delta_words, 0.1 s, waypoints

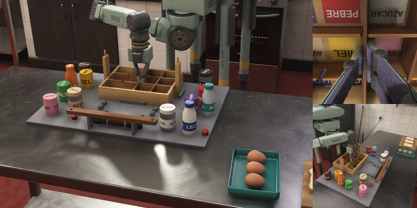R -81 807 1711, 1 100 0, 95 -1 -31, 3. Base. Camera 1738, -1 47 88, 100 3 0

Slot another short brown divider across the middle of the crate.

R down 1 open 10 B500500500
